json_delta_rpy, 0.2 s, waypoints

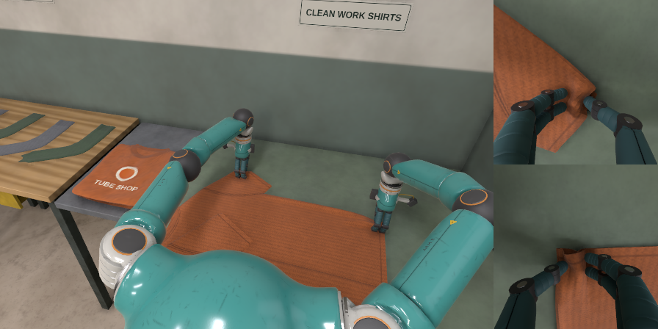R 566 -322 18, 0 0 -100, -100 -1 0, 24, tips 0 -20 146, 12 21 146, -12 21 146. L 702 169 19, 0 0 -100, 100 1 0, 24, tips 0 20 146, 12 -20 147, -12 -21 146. Base. Camera -229 -111 787, 77 22 -60, 28 -96 0

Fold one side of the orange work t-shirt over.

{"right": {"position": {"x": -3.0, "y": -1.2, "z": -4.0}, "rotation": {"roll": 0.0, "pitch": 0.2, "yaw": 0.0}, "grip": 0.12, "thumb": {"thumb_x": 0.0, "thumb_y": 6.0, "thumb_z": 0.0}, "index": {"index_x": 0.0, "index_y": -5.0, "index_z": 0.0}, "middle": {"middle_x": 0.0, "middle_y": -4.0, "middle_z": 0.0}}, "left": {"position": {"x": -4.3, "y": 0.4, "z": -5.0}, "rotation": {"roll": 0.0, "pitch": 0.4, "yaw": 0.0}, "grip": 0.11, "thumb": {"thumb_x": 0.0, "thumb_y": -6.0, "thumb_z": 0.0}, "index": {"index_x": 0.0, "index_y": 6.0, "index_z": 0.0}, "middle": {"middle_x": 0.0, "middle_y": 5.0, "middle_z": 0.0}}, "base": {"forward": -0.1, "left": 0.0, "turn_left": 0.0}}
